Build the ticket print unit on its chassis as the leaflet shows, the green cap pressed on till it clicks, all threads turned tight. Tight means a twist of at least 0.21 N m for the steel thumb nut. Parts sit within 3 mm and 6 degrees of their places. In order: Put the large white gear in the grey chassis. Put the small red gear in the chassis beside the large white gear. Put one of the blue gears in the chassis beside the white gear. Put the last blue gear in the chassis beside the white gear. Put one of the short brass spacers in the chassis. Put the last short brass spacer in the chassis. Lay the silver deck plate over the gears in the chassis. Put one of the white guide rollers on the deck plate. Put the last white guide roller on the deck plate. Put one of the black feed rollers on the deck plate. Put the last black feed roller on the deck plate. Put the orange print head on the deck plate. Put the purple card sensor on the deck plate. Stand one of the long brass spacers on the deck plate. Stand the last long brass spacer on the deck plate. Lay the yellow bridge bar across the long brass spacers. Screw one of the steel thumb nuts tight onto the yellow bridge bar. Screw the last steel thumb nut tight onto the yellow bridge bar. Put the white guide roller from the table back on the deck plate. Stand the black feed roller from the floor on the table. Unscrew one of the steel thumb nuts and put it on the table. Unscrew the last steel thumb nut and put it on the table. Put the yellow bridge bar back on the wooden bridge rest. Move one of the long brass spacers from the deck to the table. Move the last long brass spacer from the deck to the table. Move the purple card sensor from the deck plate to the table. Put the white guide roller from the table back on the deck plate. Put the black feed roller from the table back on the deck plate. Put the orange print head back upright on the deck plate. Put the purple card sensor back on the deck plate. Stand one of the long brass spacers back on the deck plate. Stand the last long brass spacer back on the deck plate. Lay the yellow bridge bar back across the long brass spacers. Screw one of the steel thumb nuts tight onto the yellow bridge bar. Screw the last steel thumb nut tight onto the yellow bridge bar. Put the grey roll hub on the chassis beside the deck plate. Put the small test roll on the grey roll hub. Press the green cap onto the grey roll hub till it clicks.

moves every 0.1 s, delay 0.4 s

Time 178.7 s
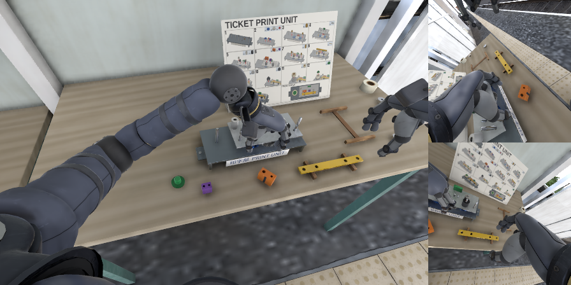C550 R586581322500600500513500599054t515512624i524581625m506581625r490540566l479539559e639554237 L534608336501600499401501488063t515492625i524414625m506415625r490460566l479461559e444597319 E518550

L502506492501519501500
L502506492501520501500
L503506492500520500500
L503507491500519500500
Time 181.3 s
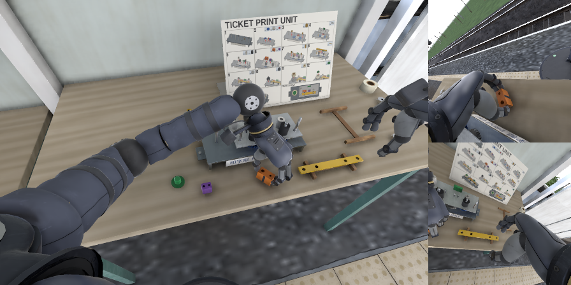C550 R586581322500600500513500599054t515512624i524581625m506581625r490540566l479539559e639554237 L538624325500600500422499563042t515484625i524427625m506427626r490460566l479461559e453599318 E518550

L501499498i499510498r500500497
L501491499r500500497l500500498
L501481500500499500500t501482496r500500497l500500498
L500469503500496500500
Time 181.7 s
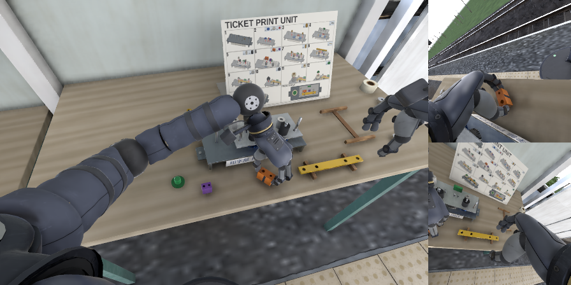C550 R586581322500600500513500599054t515512624i524581625m506581625r490540566l479539559e639554237 L538624325500600500422499563039t515481624i523427625m506427625r490460563l479461557e453599318 E518550

L498462505500492501500m499509497r500499497l500499498
L497465509500487500500
L497472512500483500500
L496477514500482500500r499499499l500499499
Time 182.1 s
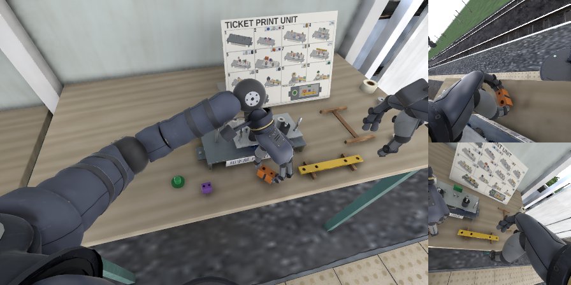C550 R586581322500600500513500599054t515512624i524581625m506581625r490540566l479539559e639554237 L538619326500600500422500562039t515482624i523428625m507428626r491460560l479460554e453597319 E518550

L496479516500482500500
L496481517500482500500
L495482519500482500500r500498499
L495485520500482500500
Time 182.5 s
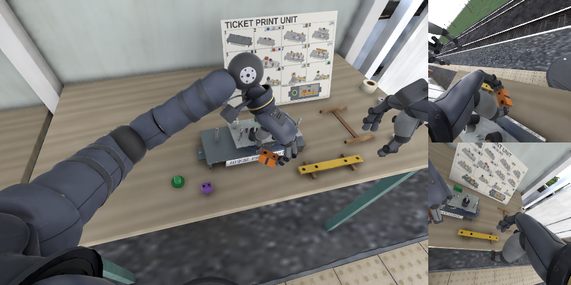C550 R586581322500600500513500599054t515512624i524581625m506581625r490540566l479539559e639554237 L537607329500600500414500551039t515482624i523428625m506428625r491459557l479459552e452592322 E518550

L495486521500482500500
L494487522500482500500
L494489523501482500500
L493493525501482500500
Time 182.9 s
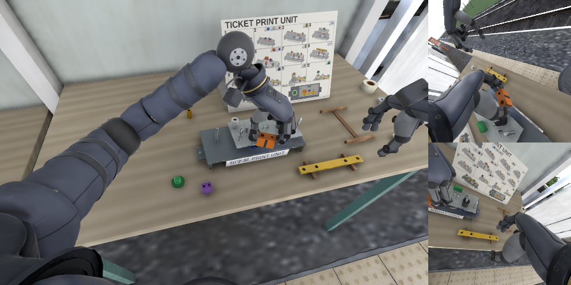C550 R586581322500600500513500599054t515512624i524581625m506581625r490540566l479539559e639554237 L534596338500600500403500522039t515482624i523428625m506428625r490458556l478458551e449588324 E518550

L493498527500483500500
L494512524500488500500
L495525518501493500500
L497528509
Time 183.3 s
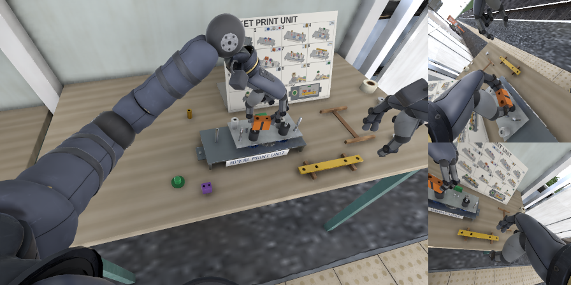C550 R586581322500600500513500599054t515512624i524581625m506581625r490540566l479539559e639554237 L531591348500600500400500495039t515482624i523428625m506428625r490457556l478458551e447584326 E518550

L500521502
L501511499
L501504498
L501500498500500500500
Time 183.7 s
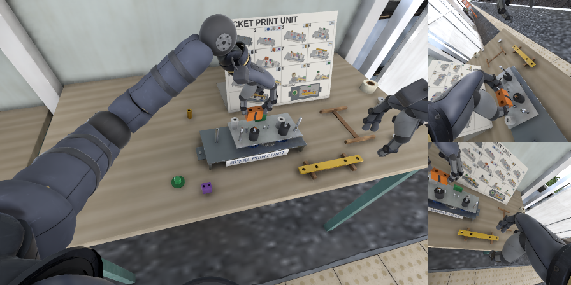C550 R586581322500600500513500599054t515512624i524581625m506581625r490540566l479539559e639554237 L528595359500600500403500477039t515482624i523428625m506428625r490457556l478458551e444585325 E518550

hold
L501500498
L503503497
L504506495500500501500t500482496i500508498
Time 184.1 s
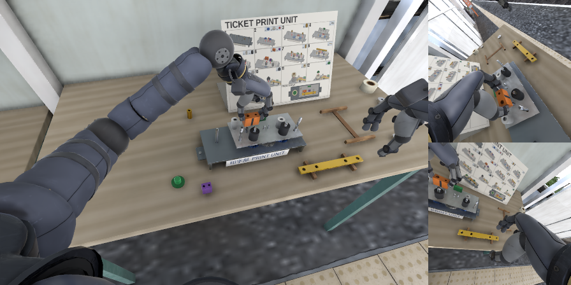C550 R586581322500600500513500599054t515512624i524581625m506581625r490540566l479539559e639554237 L528601360501600500403501476039t515482624i523428625m506428625r490457556l478458551e443588324 E518550

L503507496
L502507498
L501508498
L501508498
L501508498
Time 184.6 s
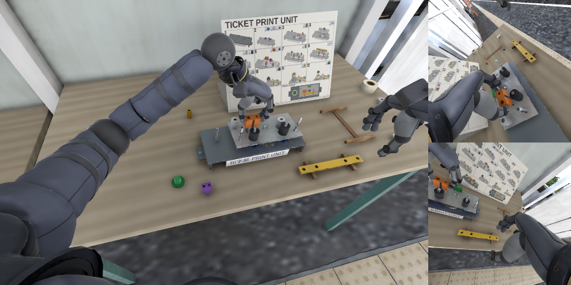C550 R586581322500600500513500599054t515512624i524581625m506581625r490540566l479539559e639554237 L529602359500600500403500476039t515482624i524428625m506428625r490457556l478458551e443589323 E518550

L501508498
L501509498
L500508499
L500505499
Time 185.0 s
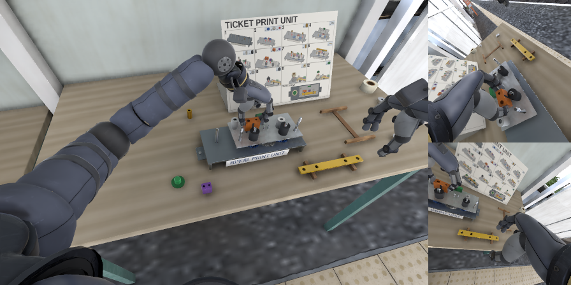C550 R586581322500600500513500599054t515512624i524581625m506581625r490540566l479539559e639554237 L529605359500600500403500476039t514482624i524428625m506428625r490457556l478458551e443590323 E518550

hold
hold
L501500498
Lt501486498i499506499m500507498
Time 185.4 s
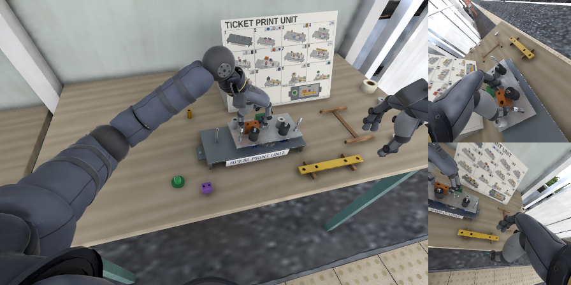C550 R586581322500600500513500599054t515512624i524581625m506581625r490540566l479539559e639554237 L529609359500600500403500476039t514482624i524428625m506428625r490457556l478458551e442592322 E518550

Lt500495500i500502500m500502500
Lt500501500i500499500m500499500
L501499498t500502500i500498500m500498500
Lt500503500i500497500m500497500
Lt500504500i500496500m500496500
Lt501503500i500494500m500494500r500502504l501502502
Lt501501500r500501503l500501503
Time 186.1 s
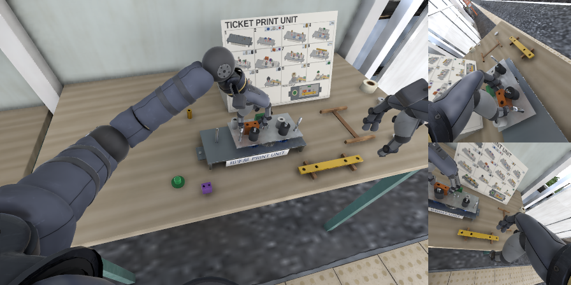C550 R586581322500600500513500599054t515512624i524581625m506581625r490540566l479539559e639554237 L529609359500600500403500476041t514483625i524428625m506427626r490457556l478458551e442592322 E518550

Lr500502506l500502506
R501500498t500504500i500496500m500496500 L500499499r500500504
R497493498t500505500i500495500 L498492500r500500504l500500503
R491488498t500505500i500495500m500495500 L492485503500499500500r500500502l500500502
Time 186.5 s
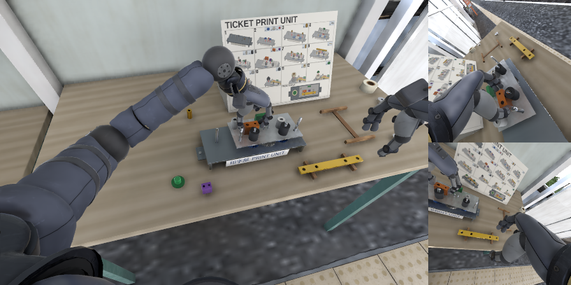C550 R586581322500600500513500599054t515512624i524581625m506581625r490540566l479539559e639554237 L529609359500600500403500476049t514487624i524424625m506423626r490457556l478458551e442592322 E518550

R476492497501499500500t500504500i500495500m500496500 L479483511500496500500r500500502
R460501496502497500500t500504500m500496500 L465486520500491500500
R451510495503495499500t500501500i500499500m500499500 L457491525500487500500r500501502l501500501
R450516495504494499500t501509499i500495499m500496499r500500499l500500499 L454497526500484500500
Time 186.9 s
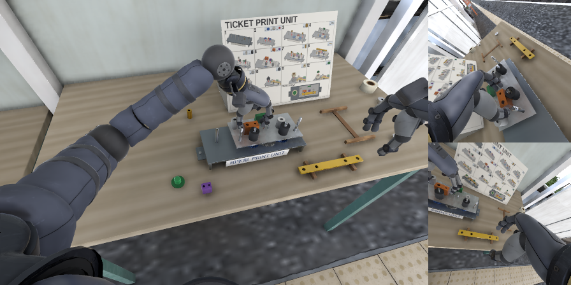C550 R585580322500600500513500599050t515514624i524579625m506579625r490540566l479539559e638553237 L529608359500600500403500476053t515487624i524420625m506420626r490459562l478461557e442591322 E518550

R451519495504493500500t500502500i500498500m500499500r501500500l500499500 L454500526500483500500
R452519494505493501500t501510498i499495499m500495499r500500498l500500499e472506547 L454500526500483500500
R451519494505492501500t500497501i500502501m500501501r500500501l500500501 L454500525500483500500
R451519495505492501500 L454501525500484500500
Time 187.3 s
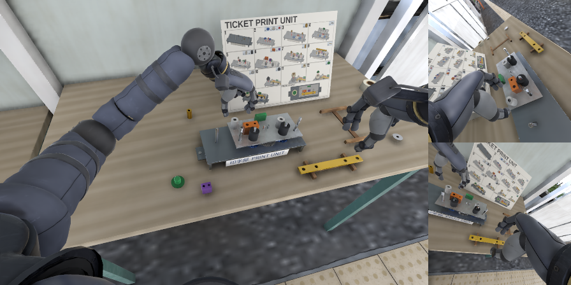C550 R570579321501600502509498600039t515519624i524573625m506574625r490540566l479539559e635553248 L515601367500600500406500465053t515487624i524420625m506420626r490459565l478461559e434588322 E518550

R451519495505492500500r500500501 L456504525500487501500
R451519495505492500500i500501500 L461507522501490501500
R451519495505493501500e455511542 L474510514
R452519495505493501500e454511538 L486512507500498500500
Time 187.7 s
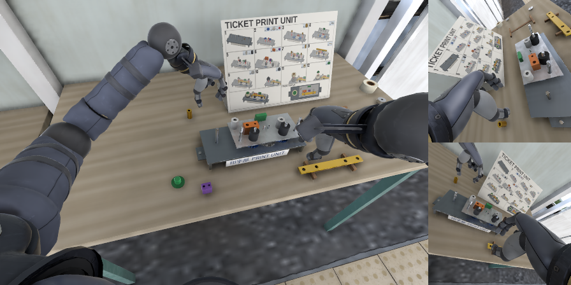C550 R548587320500600509499491600029t516526623i523570625m506571624r490540565l479539559e627557262 L495601379501600500418501443053t515487624i524420625m506420626r490460566l479460559e421587318 E518550

R452519494505492501500e455514533 L495509502
R453521494504492502500e453516528
R456524495504494501500e454517524
R461528496503496501500e457518519
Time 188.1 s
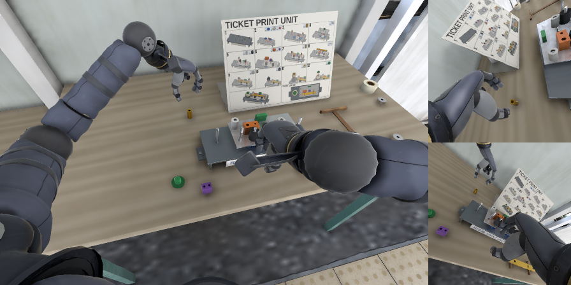C550 R527595318499599516488484598037t515521625i524573626m506573625r490540566l479539560e614563276 L479604388500600500427501431053t515487624i524420625m506420626r490460566l479460559e414586315 E518550

R471531497502497501500
R480532497
R490528497
R497521498
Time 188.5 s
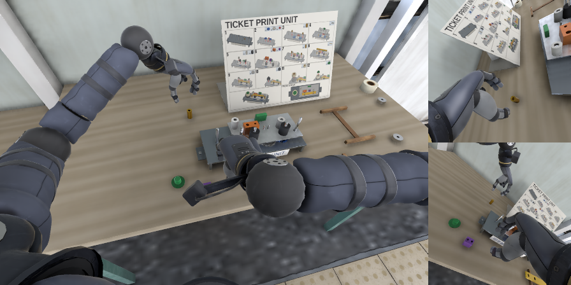C550 R508602317495598521478478595037t515521625i524573626m506573625r490540566l479539560e598569287 L477606389501600500428500431053t515487624i524420625m506420626r490460566l479460559e413586314 E518550

R501512499
hold
hold
hold
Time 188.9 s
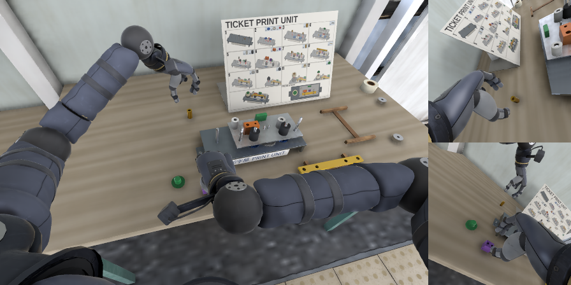C550 R496616316494597523475476594037t515521625i524573626m506573625r490540566l479539560e589577288 L477606389501600500428500431053t515487624i524420625m506420626r490460566l479460559e414586314 E518550

hold
hold
R503501498
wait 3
R500507499t500507500i500494500m500495500e491499504
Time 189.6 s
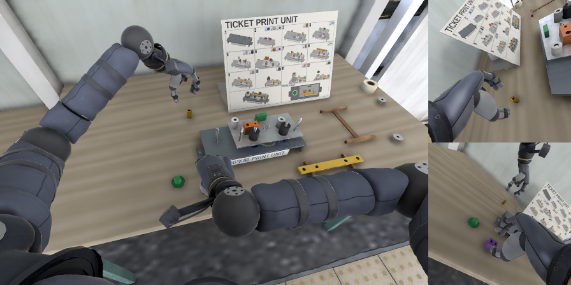C550 R496619316494597523475476594037t515521625i524573626m506573625r490540566l479539560e589579288 L477606389501600500428500431053t515487624i524420625m506420626r490460566l479460559e414586315 E518550

R500514499e491502503
R500517499500499500500t500507500i500494500m500495500
R501515498t500506500i500494500m500495500
R501509498t500505500i500494500m500495500
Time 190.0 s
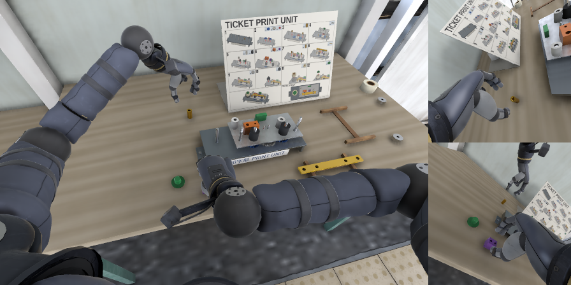C550 R497619316494597523475476594037t515521625i524573626m506573625r490540566l479539560e589579287 L477606389501600500428500431053t515487624i524420625m506420626r490460566l479460559e413586315 E518550

Rt500506500i500494500m500495500
Rt500506500i500493500m500495500
Rt500502499i500497499m500499499
Rt501509497i499495498m500497498r500500499l500500499
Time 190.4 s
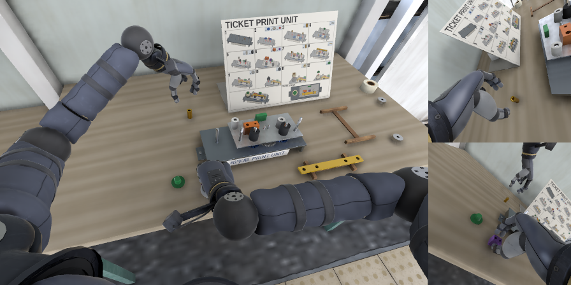C550 R496624316494597523475476594022t515529625i524565626m506567625r490540566l479539560e589581287 L477606389501600500428500431053t515487624i524420625m506420626r490460566l479460559e414586314 E518550

Rt501516494i498493497m500494497r500500497l501500497
Rt502520493i498491497m500492497
Rt502518494r500500497l501501497
R501499499i499490496r500500497
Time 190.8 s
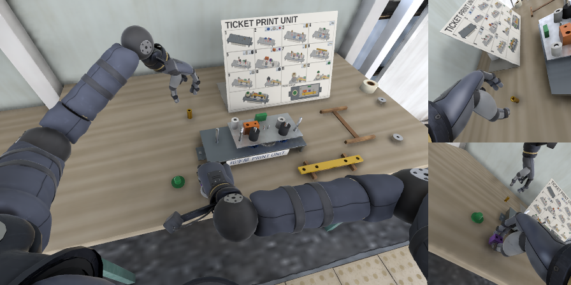C550 R496625316493597523475476594016t515531626i524561627m506563626r490540566l479539560e589582286 L477606389501600500428500431053t515487624i524420625m506420626r490460566l479460559e414586315 E518550

R501491499r500500497l500500498
R502481499i499490497r500500497l500500498
R504468501e493480510
R508459505i498491497r500501497l500501498e497474510
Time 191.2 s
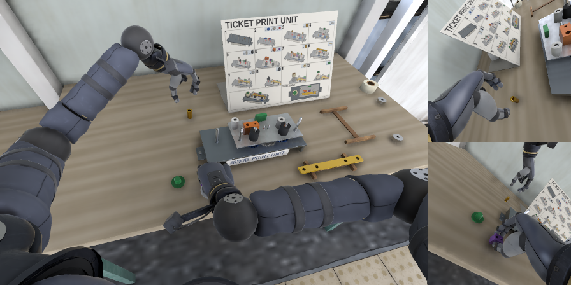C550 R496625316494597523475476594013t515533624i523561626m507562625r490540563l479540557e589582286 L477606389501600500428500431053t515487624i524420625m506420626r490460566l479460559e414586315 E518550

R515457513e504473506
R523460519500501500500e512472502
R530468526t503518494r499501498l500501498
R534476531
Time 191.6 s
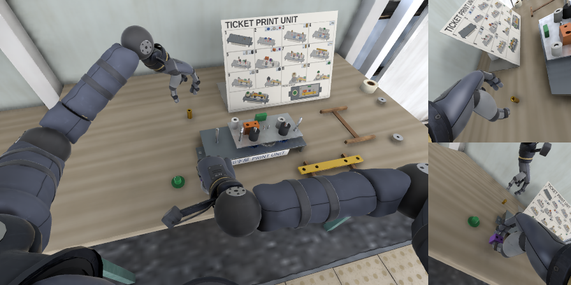C550 R497617317494597523475476594013t515533624i524560626m507562625r490540560l479540554e590578288 L477606389501600500428500431053t515487624i524420625m506420626r490460566l479460559e414586315 E518550

R537481533501501500500
R537483534r500502499e515486492
R537485534e513484493
R537485534500501500500
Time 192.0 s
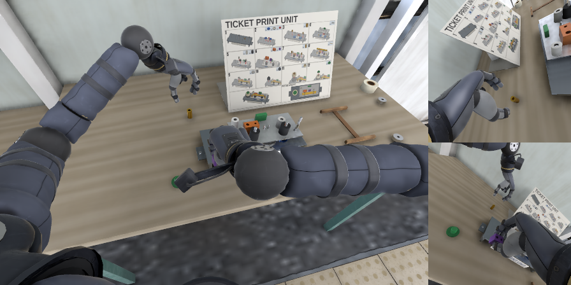C550 R505600325494597523475476594013t515533624i524560625m507562625r490541557l479541552e598566287 L477606389501600500428500431053t515487624i524420625m506420626r490460566l479460559e414586315 E518550

R538486534
R538489534
R536501532
R532515528501501500500
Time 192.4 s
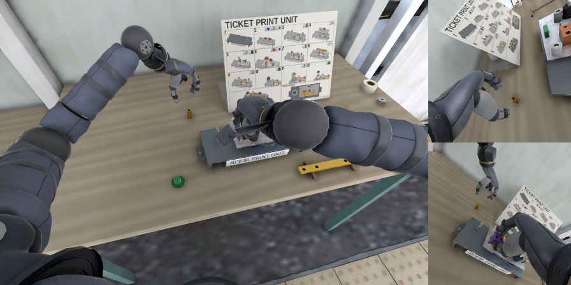C550 R520592340494597524476476594013t515533624i524560625m507562625r490543556l478542551e610560280 L477606389501600500428500431053t515487624i524420625m506420626r490460566l479460559e413586315 E518550

R522529519
R513536510e491516506
R505533502e489513508
R502523499
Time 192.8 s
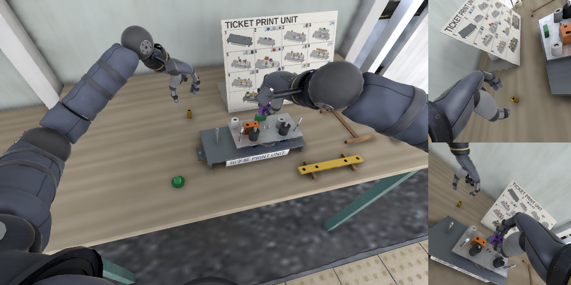C550 R536588355494597523477476594013t515533624i524560625m507562625r490543556l478542551e616558275 L477606389501600500428500431053t515487624i524420625m506420626r490460566l479460559e413586315 E518550

R500512498
hold
hold
hold
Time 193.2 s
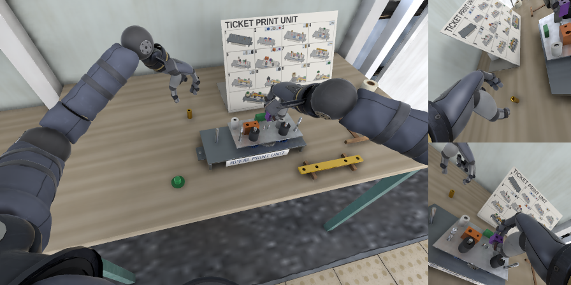C550 R542601361495597524477476594013t515533624i524560625m507562625r490543556l478542551e617564273 L477606389501600500428500431053t515487624i524420625m506420626r490460566l479460559e413586314 E518550

hold
hold
R500500497
hold
R501500498
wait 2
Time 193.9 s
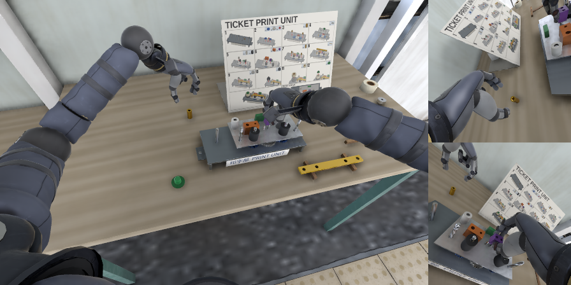C550 R542604361495597524478475594013t515533624i524560625m507562625r490543556l478542551e617566273 L477606389501600500428500431053t515487624i524420625m506420626r490460566l479460559e413586314 E518550

R500501499497501500500
R499502500495502500500
R499502501494502499500
R500502500494502499500
R500504499496501499500
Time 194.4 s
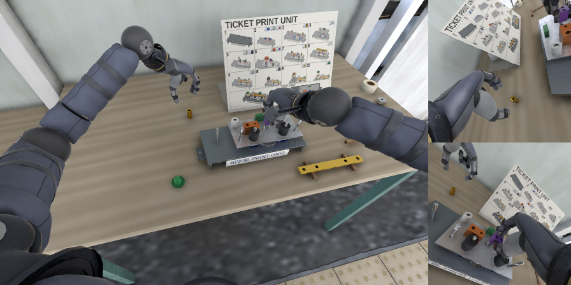C550 R542604361495597524478476594013t515533624i524560625m507562625r490543556l478542551e617566273 L477606389501600500428500431053t515487624i524420625m506420626r490460566l479460559e413586315 E518550

R501506499
R501506498
R501506498
R501508498
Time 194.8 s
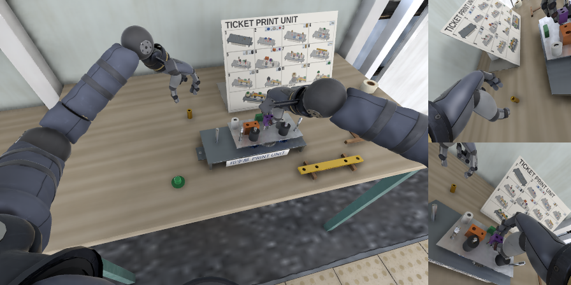C550 R541605361496599516480484597013t515533624i524560625m507562625r490543556l478542551e614564276 L477606389501600500428500431053t515487624i524420625m506420626r490460566l479460559e414586314 E518550

R501509499
R501509499
R501508498
R501505498t504518494
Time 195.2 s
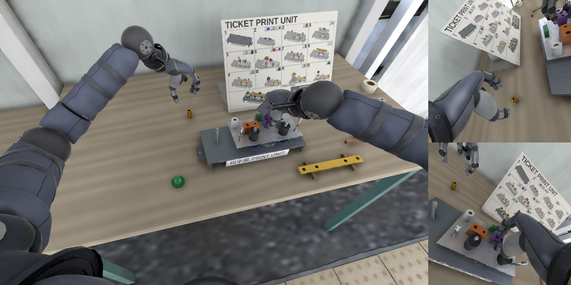C550 R541607362497599515480485597013t515533624i524560625m507562625r490543556l478542551e613565276 L477606389501600500428500431053t515487624i524420625m506420626r490460566l479460559e413586315 E518550

hold
hold
hold
Rt501514496i499493498m499495499
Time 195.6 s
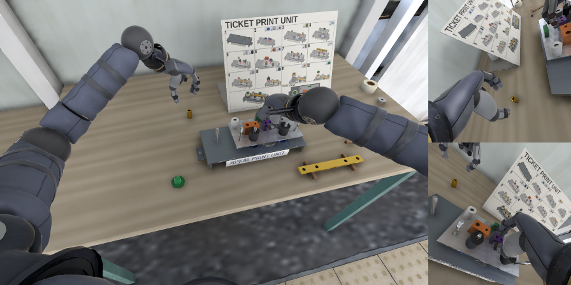C550 R541611361497599515480485597013t515533624i524560625m507562625r490543556l478542551e613567276 L477606389501600500428500431053t515487624i524420625m506420626r490460566l479460559e413586314 E518550

R501500498t500505499i500497500m500498500
Rt500499500i500501500m500501500
Rt500498500i500502500m500502500
Rt500497499i500503499m500503499
Rt500496500i500504500m500504500
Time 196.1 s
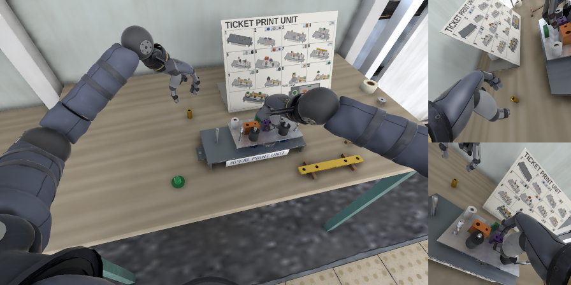C550 R541611362497599515480485597013t517533625i524561626m506561625r490543556l478542551e613567276 L477606389501600500428500431053t515487624i524420625m506420626r490460566l479460559e413586315 E518550

Rt499496500i500504500m500504500r500498504l500498504
Rl500499503
R501499499r500498507l501498505 L501501498t500496500i500504500m500505500
R501490498l500500503 L501506498t500495500i500505500m500506500
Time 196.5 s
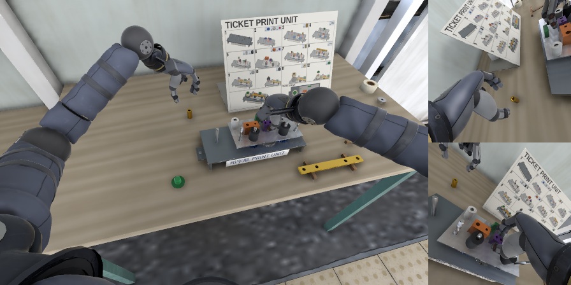C550 R541611361497599515480485597019t517530624i524564625m506564625r490543556l478542551e613567276 L477606389501600500428500431053t515487624i524420625m506420626r490460566l479460559e413586314 E518550

R503479495t499500500i499500500r500500504l500500503 L501513498t500495500i500505500m500506500
R512470486499501500500r500500502l500500502e502481502 L501521498t500496500i500504500
R522467475r500500502e511479493 L501526498i500501500m500502499
R530472466498500500500r500500502l501500501e517482485 L501522498t501492499i499504500m500505499r500500499l500500499
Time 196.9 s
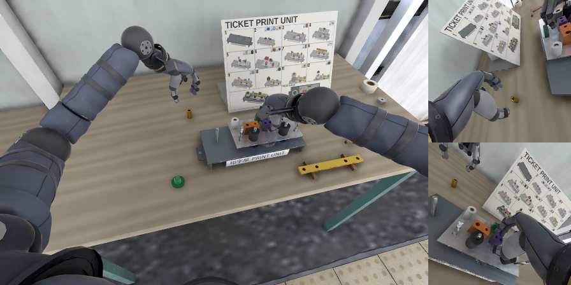C550 R541610362497599514480485597026t516526625i524567626m506567625r490540562l478540556e613567276 L477606389501600500428500431048t515485625i524422625m506422626r490460566l479460559e413586314 E518550

R535480461497500500500l501500501e521486478 L502515497t500498500i500501500m500502500r499500500l500501500
R537484459496500499500 L501508497m500499500
R537486458496500499500l500499501 Lr500500501
R537487458496500499500
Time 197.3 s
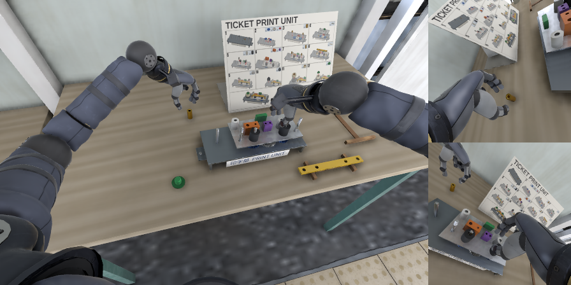C550 R547598354497599514481486597026t515526625i523567626m506568625r490540565l478540558e619561272 L477616389501600500428500431039t515481625i524426625m506427625r490460566l479460559e413589312 E518550

R538487458496500500500
R538488457496501500500
R538488457496501499500e512489466
R538488458496500499500e510490465
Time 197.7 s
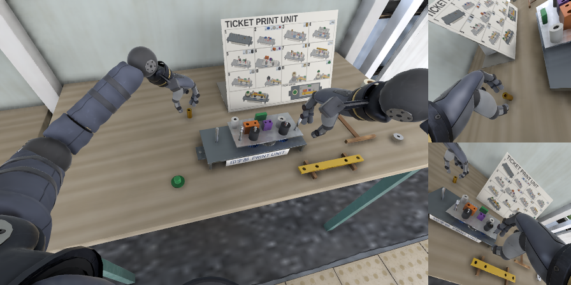C550 R560591340498600509481490598026t515526625i523567626m506568625r490541566l479539559e631555256 L477618389501600500428500431036t515479624i524428625m506428625r490460566l479461560e413591311 E518550

R538488459497500500500e506492464 Le501498501
R537492459497500500500 L501501498
R534496462
R524504473498500500500
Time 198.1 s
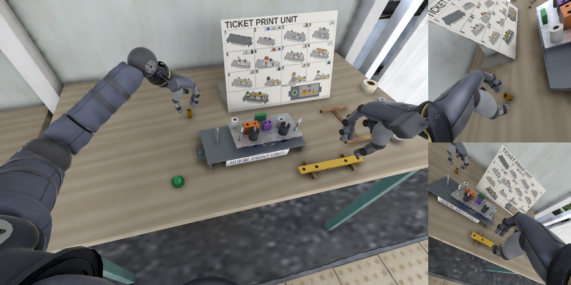C550 R578585320500600504482496598026t515526625i523567626m506568625r490540566l478539560e639553235 L477618389501600500428500431037t515479625i524427625m506427625r490460566l479461560e413591311 E518550

R514509484
R507508493
hold
hold
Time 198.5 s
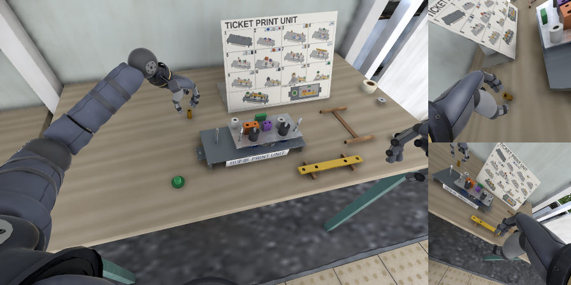C550 R592582304500600501482499598026t515526625i523567626m506568625r490540566l478539560e641551211 L477619389501600500428500431037t515479625i524427625m506427625r490460566l479461560e413591312 E518550

hold
hold
hold
R502502499
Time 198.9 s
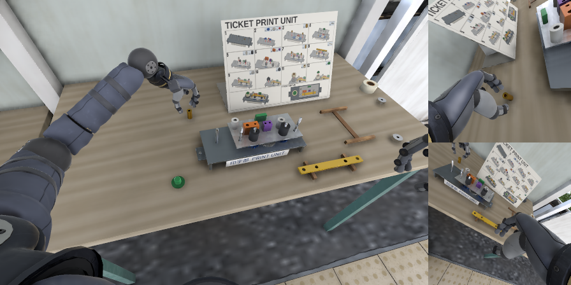C550 R594584301500600500482500598026t515526625i523567626m506568625r490540566l478539560e641551205 L477619389501600500428500431037t515479625i524427625m506427625r490460566l479461560e413591311 E518550

hold
R502502498
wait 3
L504505498t500494500i500505500m500504500
L506510498500500501500
L505513497t500494500i500505500m500504500
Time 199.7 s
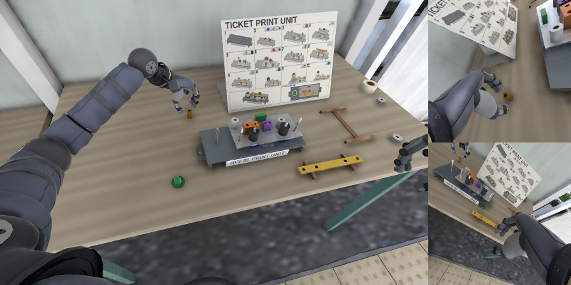C550 R594584302500600500482500598026t515526625i523567626m506568625r490540566l478539560e641551205 L477619389501600500428500431037t515479625i524427625m506427625r490460566l479461560e413591311 E518550

L503511498t500495500i500505500m500504500
L502507498t500495500i500505500m500504500
Lt500496500i500505500m500504500
Lt500496500i500505500m500504500
L501500498t500495500i500505500m500504500
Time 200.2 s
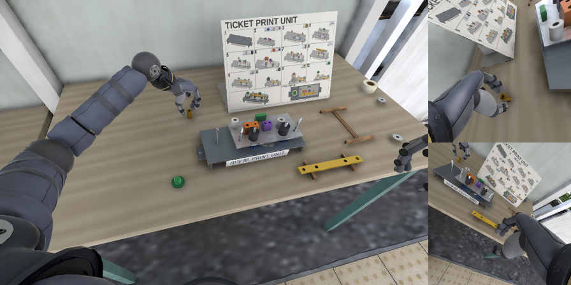C550 R594584302500600500482500598026t515526625i523567626m506568625r490540566l478539560e641551205 L478621389500600500428500431028t515474625i524432625m506431625r490460566l479461560e414592311 E518550

Lt500495500i500505500m500505500
Lt500500499i500501500m500505500
Lt500496499i499502500m500501500
Lt501490497i499504498m500502498r500500498l500499499
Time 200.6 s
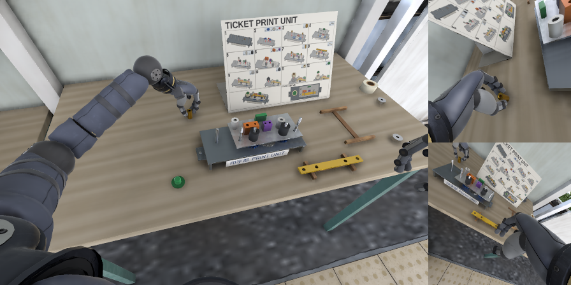C550 R594584302500600500482500598026t515526625i523567626m506568625r490540566l478539560e641551205 L479624389500600500428500431016t515468625i524439625m506436625r490460566l479461560e414593311 E518550

Lt501485496i499506498m500503498r500500497l501500497
Lt501487496m500504498r500500497l501499497
L501498498i498507498m500505498r500500497
L502490498m500506498r500500497l501500498
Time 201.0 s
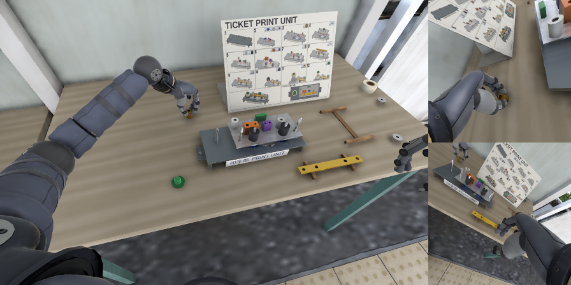C550 R594584302500600500482500598026t515526625i523567626m506568625r490540566l478539560e641551205 L479624389500600500428500431012t515467625i524441626m506440626r490460566l479461560e414593311 E518550

L505479497t501490497r500500497l500500498
L515469494r500500497l500500498
L527465489500499500500
L539469485500497500500t501488496r500499497l500499498
